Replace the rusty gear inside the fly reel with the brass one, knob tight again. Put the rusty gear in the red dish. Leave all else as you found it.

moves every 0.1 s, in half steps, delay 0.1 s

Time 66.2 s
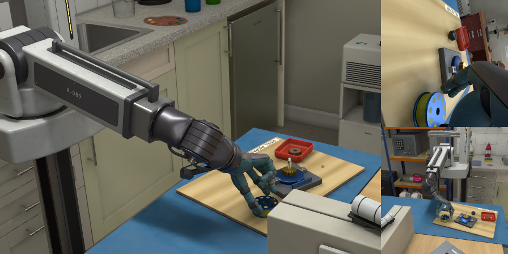C524 R531676541548585480540500592067t515506622i524589623m506588623r492532578l482532570e479626539

Rt500509500i500495500m500495500
Rt500506500i500495500m500495500
Rt500493500i500495500m501500500
Ri500495500
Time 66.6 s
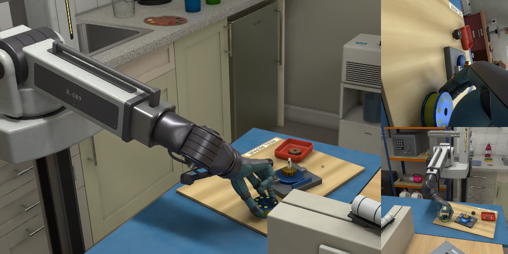C524 R531678541548585480540500592050t515516622i524580623m506581623r492532578l482532570e479627539

Rt500501499i500499500m500498499
Rt500511499i499497500m500494499r500499497l501500498
Rt501519497i499494499m499491498r500499496l501499496
Rt501518497i499492499m500490498r500499496l502499496
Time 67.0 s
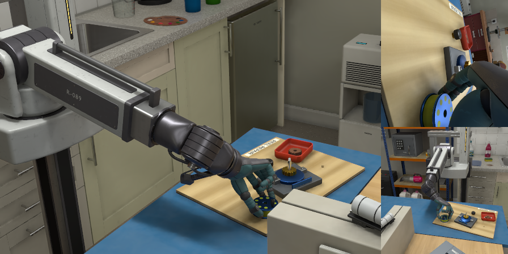C524 R531678541548585480540500592050t515513622i524576623m506579623r492531578l482532570e479627539

R500492498t501518497i499490499m500489498r500499496l502499496
R500478498r500499496l501500496
R500454498r500499496l501499496
R502426500r500499496l501499496
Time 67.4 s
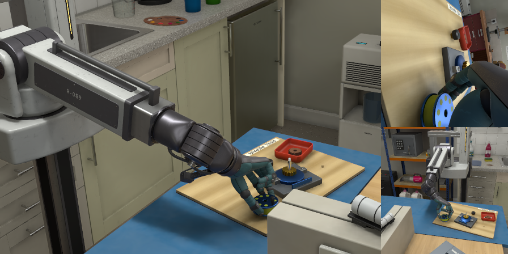C524 R531676541548585480540500592046t515515622i523575623m507578623r492530573l483531564e479626539

R510416514500498500500i500492499r500499496l501500496
R524426541500492498500
R540452564500486498500r500499496l500500498
R550480580500482498500
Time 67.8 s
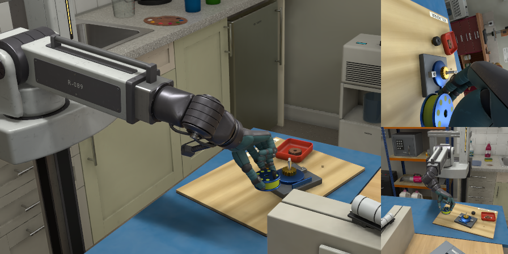C524 R533661545549585481537500593046t515515622i524575623m507578623r492529569l484531559e481613542

R556496585500480498500t501518496r500500496l500500498
R553502584500480498500
R544502572502482500500
R531502550502488500500m499490498r500500497
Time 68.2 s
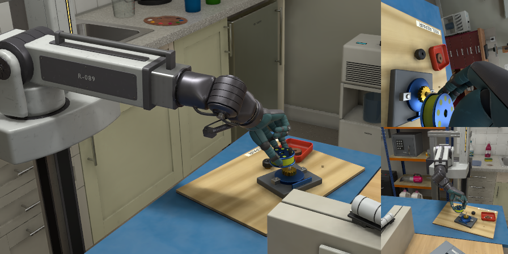C524 R544658563551585486525501597046t515515622i524575623m507578623r492529566l484530557e492611553

R517500527501492498500
R506500509
hold
hold
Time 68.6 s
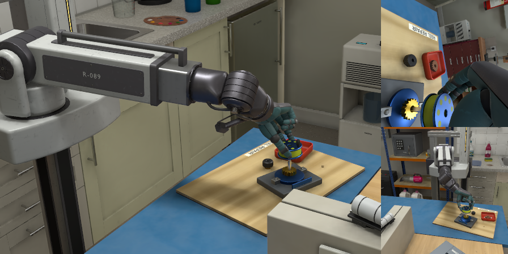C524 R548658570553584490519500598046t515515622i524575623m506578623r492528564l483531556e497612557

hold
R500504498501500506500
R500510498503500512500
R501514498502500510500
R500516498
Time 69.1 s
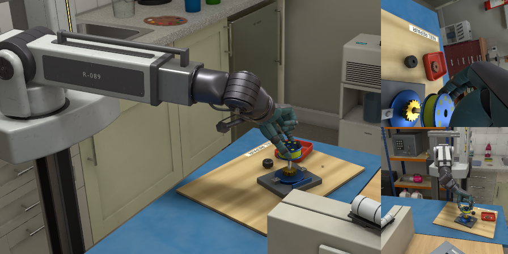C524 R548660571549586491518500598046t515515622i524575623m506578623r492528564l483531556e498612557

R500516498
R500518498
R500522498
R500526498
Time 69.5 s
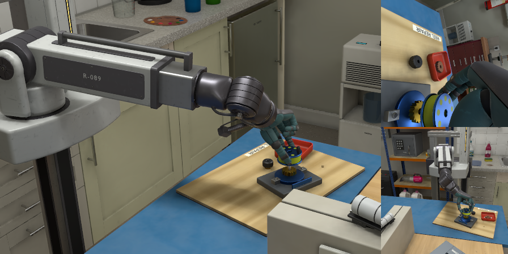C524 R548663571548587491518500598046t515515622i524575623m506578623r492528564l483531556e499615557

R499524496
R499522496t500513497i499494499m500492498
R500512498500500502500t500505500i500498500m500497500r500500499
Rt500499500i500501500m500501500r500500501
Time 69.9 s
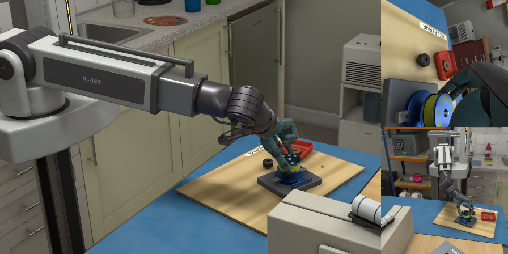C524 R548668571548587491519500598046t515515622i524575623m506578623r492528564l483531556e499619557

Rr499500500
Rt501499500i500501500m500501500r500500499
Ri500501500m500501500r500500499
Rt500497500i500503500m500503500
Rt500494500i500509500m500506500r500500503l500499503
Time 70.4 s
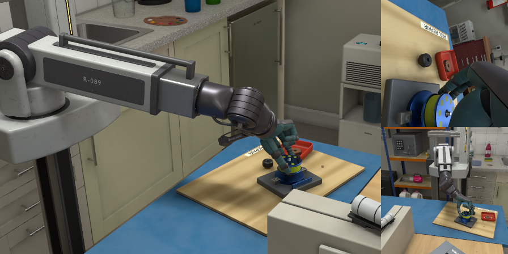C524 R548669571547588491519500598050t516513622i524577623m506580623r492528565l483531556e500619557

Rt500491500i500512500m500509500r500501506l499500508
R499498496i500510500m500508500l499500507
R499496496t499497500r499503506l499502510
R500492498r499502505
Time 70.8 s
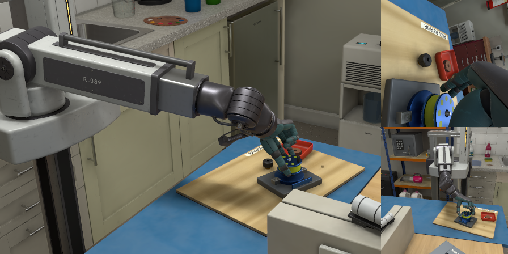C524 R548669571547588491518500598070t515504622i524589623m506589623r492529571l482530563e500619557

R501488498r499501506
R500470498r500501503
R498452500t500502500m500499500r500500502l500501503
R495450512502498510500t500506500i500496500m500495500
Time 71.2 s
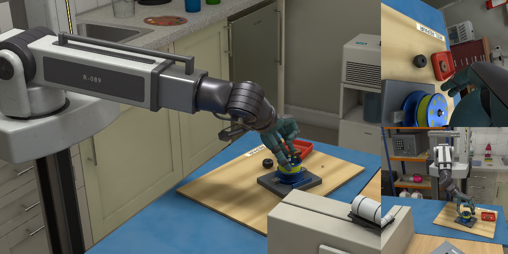C524 R548664571547588491519500598070t514505622i524590623m506590623r491531577l482532569e500616557

R489462523503496520500t501509500i500493500m500492500
R488478534503492530500t500511500i500490500m500490500
R485492541504490534500i500490500m500489500
R485502541505490536500t500506500i500494500m500495500
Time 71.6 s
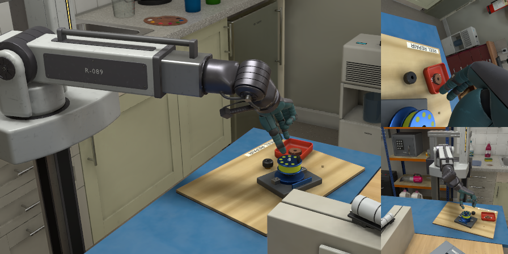C524 R545657577533594494514501599052t515515622i524581623m506581623r491531578l482532571e503608560

R484508543505490538500t500504500i500495500m500495500
R484520543504490534500t500502500i500499500m500499500
R482530544503492530500t500498499i499496500m500495499r500500499l501500499
R484532535504494524500t500496500i500499500m500498500l501500500
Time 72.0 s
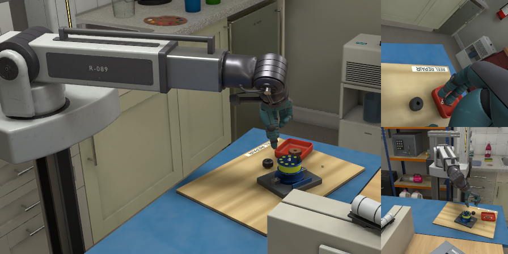C524 R541661586509600498507501600041t515519622i524576623m506575623r491531578l482532571e513608565

R491528523504496516500t500499500i500498500m500499500
R497518511t500503500
Rt500502500m500499500
Rt501509499i499495500m500496499r500499498l500500499
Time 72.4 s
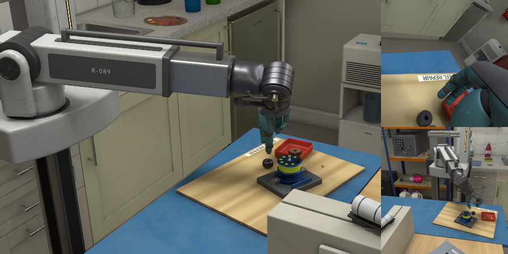C524 R539666591500600500505500600040t515519622i524574623m506573623r491531578l482532570e517613569

Rt500502500i499500500m500501500r499500500l500500501
R499500496t500501500i500501500m500502500r499500500
R499512496r500500501
R500526498
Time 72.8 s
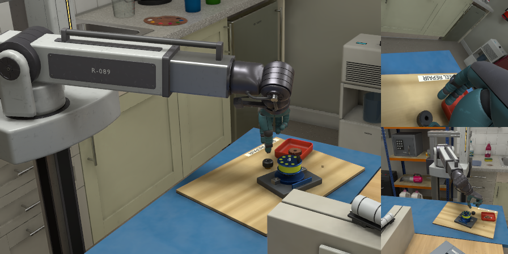C524 R539666591500600500505500600037t515522622i523573623m506573623r491531578l481532570e517613569

R501540498
R501548498t500502500i500499500m500499500r500500499
R501544498t500505500i500495500m500495500
R500534498t500505500
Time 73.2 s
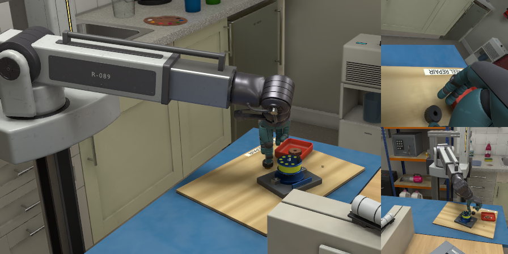C524 R539674591500600500505500600036t515522622i524573623m506573623r491531579l482532571e517619569

R500520498t500505500i500495500m500495500
Rt500504500i500495500m500495500
Rt500504500
Rt500504499r500500499l501500499
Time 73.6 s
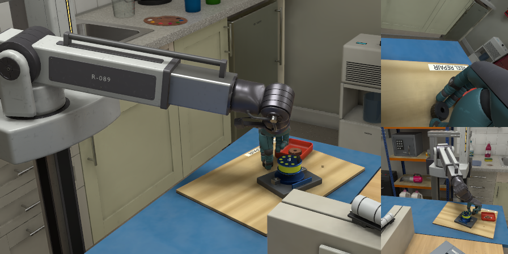C524 R539678591500600500505500600024t516528622i524566623m506567623r491531578l482532571e517624569

Rt499500500l501501500
Rt500501500i500498500
Rt501508498i499494499m500495499r500499498l501500499
Rt502516495i499492498m500492497r500499496l501499496
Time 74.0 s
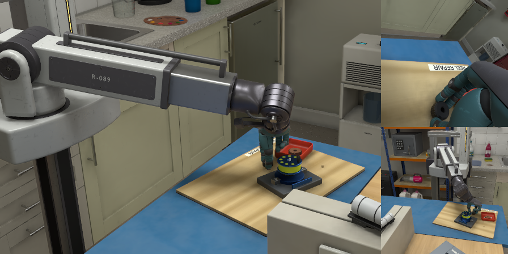C524 R539678591500600500505500600022t515529622i524565623m506565623r491531578l482532570e517623569

Rt502518494i499491498m500491497
R499498496t502518494i499490498r500499496l502499496
R499484496r500499496l502500496
R500464498m499491497r500499496l501500496
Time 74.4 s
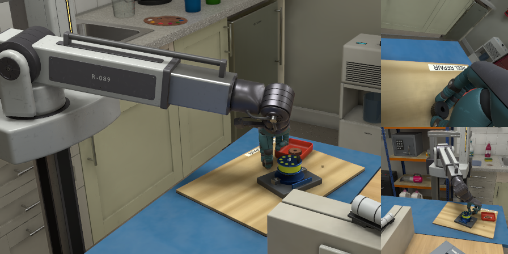C524 R539678591500600500505500600018t515531622i524564623m507564623r492530574l483531565e517623569

R500434498t501515495i498492498m499492497r500499496l501499496
R503408495t501513496i499494499m499494498r500499496l500499496
R513410470500494502500t501510497i499495499m500495498r500499496
R527430442500488502500m500496498r500499496l500500498
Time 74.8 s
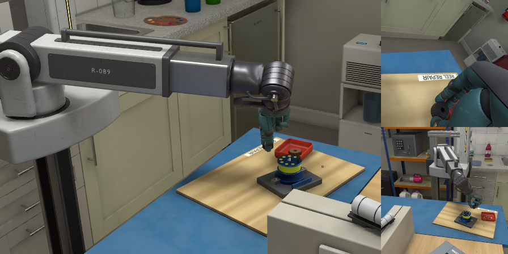C524 R539663591500600500504500600018t515531622i524564623m506564623r492529570l483530560e517613569

R541460416500484500500t501509497i499495499r500500496l501501498
R545486405500482500500t501508498m500496499r500500496
R535504424500486500500i499496499
R523512451500492500500t501510497i499495499r500500497
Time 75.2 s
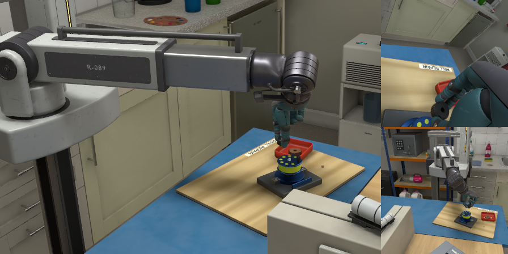C524 R547656574500600500493500600019t515530622i524563623m506564623r492528566l484531557e527605557

R511508477500496500500t501509497i499496499
hold
Rr500501498l500500501
R498500499498500500500t502511497i500494499m500495498
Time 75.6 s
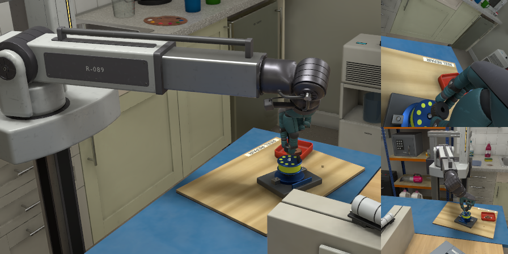C524 R549658570500600500490500600019t515530622i523564623m506564623r492528565l484531557e532606551

Rt502513495i499492498m499494497
Rt502514495m499493497
Rt501513496m500494498
R501504498t501515495i499491498m500493497
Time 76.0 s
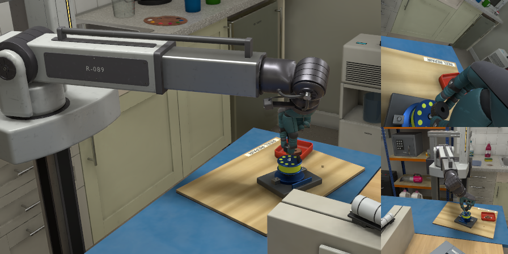C524 R549658570500600499490501600018t516530622i523564623m506563622r492529565l483531557e532606551

R502510500t502517494m500492497
R502516500i499490498
R500516498
R500514498502500500500
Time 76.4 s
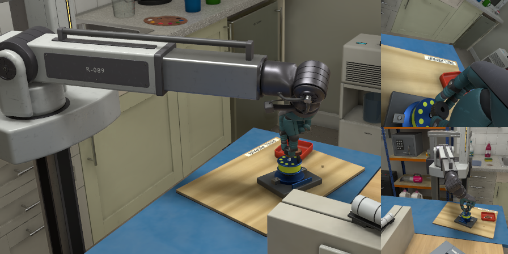C524 R549660570500600499490501600018t516531622i524563623m506563623r492529565l483531557e532608552

R500512498t501516495i498492498m500493497
R501508498t501514496m500494498
Rt501513496i499494498m500495498
hold
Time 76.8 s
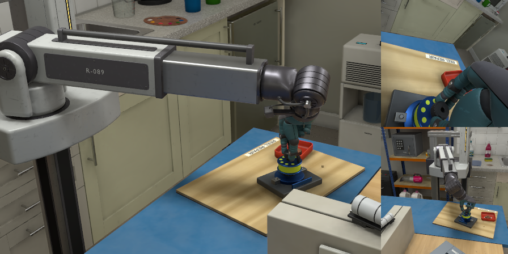C524 R549662570500600500490500600018t515530622i524563623m506563622r492529565l483531557e532610551

Rt502515495i499493498
R500502498500502500500t502518493i498491498m499493497
R500502498500520500500
R500502498500544500500
R500502498500574500500
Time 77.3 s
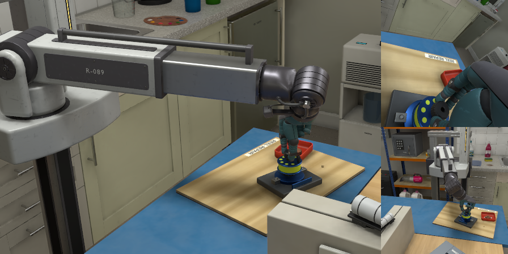C524 R549662570500600500495500600018t516530621i524563623m506563622r492529565l483531557e531610551

R500502498500600498500t501518494
R500502498500612498500
R500502498500616498500
R500502498500616498500
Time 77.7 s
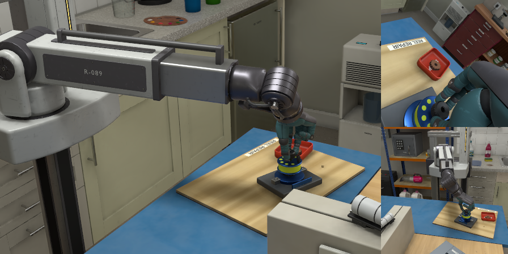C524 R549662570499600500556501583018t515530621i524563623m505563622r492529565l483531557e514610554

R500502498500616498500
R500502498499616496500
R500502498499614496500
R500502498500614498500
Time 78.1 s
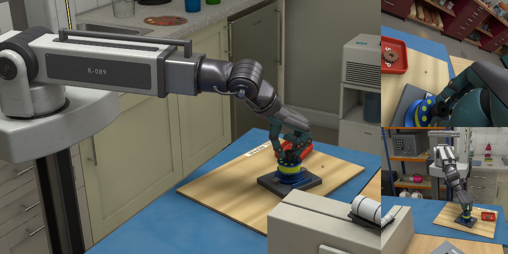C524 R549662570499600500599501517018t515531621i524563623m505563622r492529565l483531557e499610569

R500502498498610499500
R501500498498612499500
R501500498498614499500
R501500498498616499500
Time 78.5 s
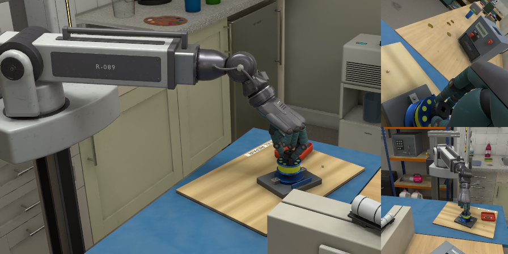C524 R549662570499600501581501442018t515531621i524563623m505563622r492529565l483531557e500610586

R501500498498616499500
R501500498500614500500
R501500498500614500500
R501500498499598502500
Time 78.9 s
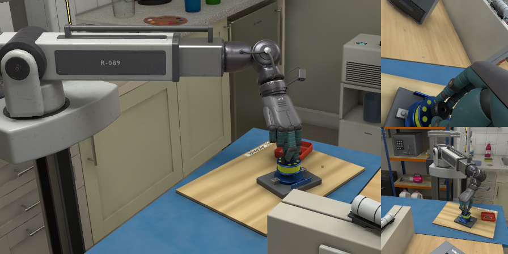C524 R549662570501600501513501401018t514531621i524563623m505564622r492529565l483531557e516610597

R501498498499576502500t503515495i499492498m500494498
R500498498500544502500t501506498i499496499m500497499r500500499l501500500
R500496498t500499500i500501500m500500499r500500501l500500499
R500484498m500501500r499500500l500500501
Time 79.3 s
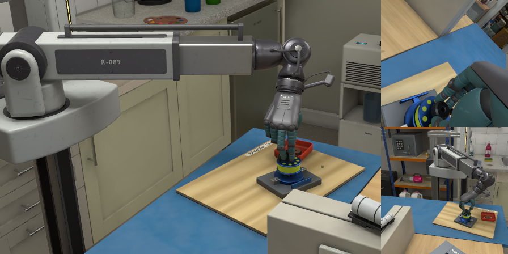C524 R549662570500600500460500408018t515531622i524564623m505564622r492529565l483531557e531610598

R500472498500498500500t500499500i500501500r500500499l500500501
R500474498500480500500m500501500r500500499
R500490498500454500500t500497500i500503500m500503500r500500503l500500502
R499498496500422500500t500494500i500506500m500506500r499501505l500499506
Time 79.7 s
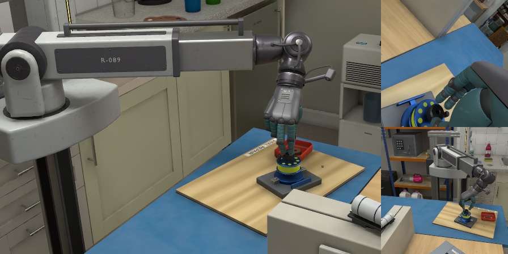C524 R549658570500600500463500407021t515529622i524565623m505565622r492529565l483531557e531607598

R499500496500400500500m501505500r499501506l500501507
R499500496500386500500l500501509
R500500498500384500500r500501503l500501507
R500502498500384500500r500501503l500501506
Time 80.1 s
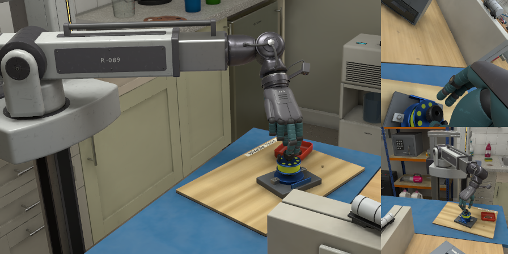C524 R549658570499600500528500404032t514524622i524571623m506571622r491530572l482531563e513607596

R499502496502384500500r500501503
R499500496501386498500r500501503
R499498496501386498500l500501502
R501500496501386498500r500500501l500501502
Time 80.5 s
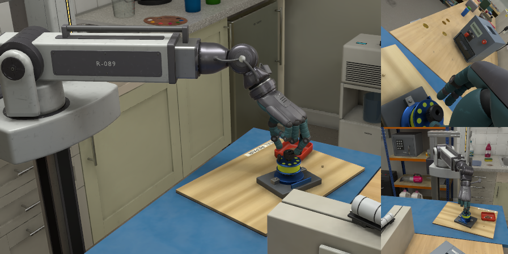C524 R549658570498600500589501455033t514523622i524571623m506571622r492531577l482532569e498607583

R503500495502386500500
R503500495502382500500
R501500496504382499500
R501500498504382501500
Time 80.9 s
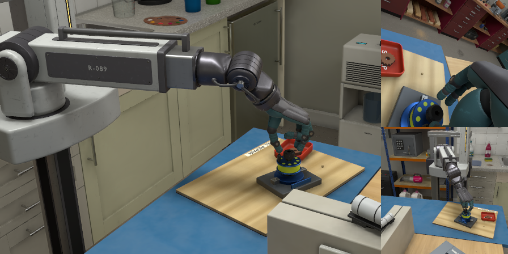C524 R549658570499600498594501535033t514523622i524571623m506571622r492532578l482532570e501607566

R501498498502384501500
R501498496502398501500
R501500496502418501500
R500508498503438503500t501504500i500496500m500497500
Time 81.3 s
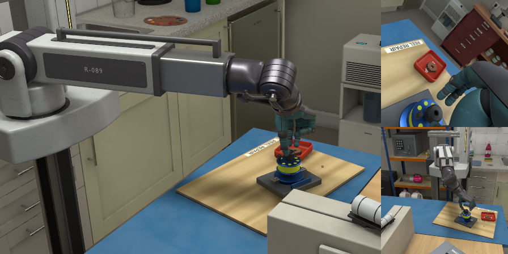C524 R549658570501600499541501591033t514523622i524571623m506571622r492532578l482532570e518607553

R500518498503454503500i500495500m500496500
R500520498502470501500t500504500i500495500
R499516496t500503500i500495500m500496500
Rt500503501m500496501
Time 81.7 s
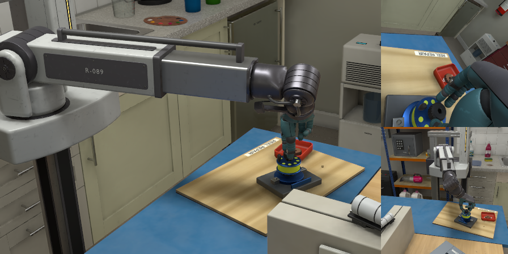C524 R549661570500600500506500600025t515527622i524567623m506568622r492532578l482532570e528609551

R500502498t500503501
Rt500499500m500501500
Rt500505498i499495499m500499499r500499499l501500499
Rt501510496i499494499m500496498r500499496l501499496
R499500496500520500500t501508498i499495499m500497499l502499496
